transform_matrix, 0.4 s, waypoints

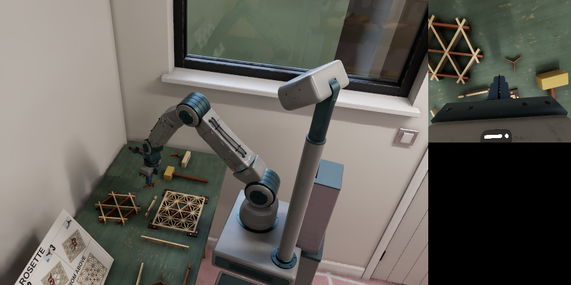R 592 -81 929, 16 0 -99, -3 -100 0, 2. Base. Camera -64 968 2064, 25 -76 -59, -94 -35 5
matrix: 0.986 -0.033 0.165 0.592 -0.033 -0.999 -0.001 -0.081 0.165 -0.004 -0.986 0.929; gripper: 0.002
base: 0.000 0.000 0.000

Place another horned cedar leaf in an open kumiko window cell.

matrix: 0.942 -0.320 0.103 0.474 -0.318 -0.947 -0.039 -0.072 0.110 0.004 -0.994 0.915; gripper: 0.000
